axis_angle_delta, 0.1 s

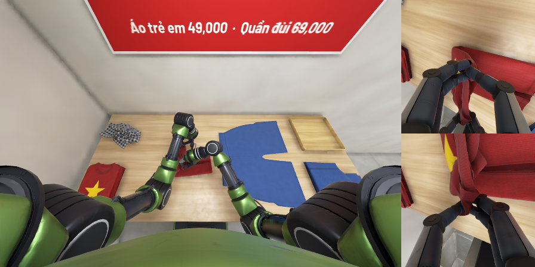R 367 88 926, -5 40 -91, 13 -90 -41, 0, tips 0 -8 145, 12 4 147, -12 2 147. L 504 106 931, -5 40 -91, 13 -91 -40, 0, tips 0 5 141, 12 -6 145, -12 -5 144. Base. Head 0 57. Camera 103 -1 1678, 54 0 -84, 0 -100 0

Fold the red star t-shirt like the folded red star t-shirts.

right position: 0.0 0.0 0.0; thumb: 0.0 3.1 -2.1; index: 0.0 -2.5 -1.5; middle: 0.0 -2.6 -1.6
left position: 0.0 0.0 0.0; thumb: 0.0 -2.1 -1.3; index: 0.0 1.8 -0.9; middle: 0.0 1.7 -0.9
base: 0.0 0.1 0.0
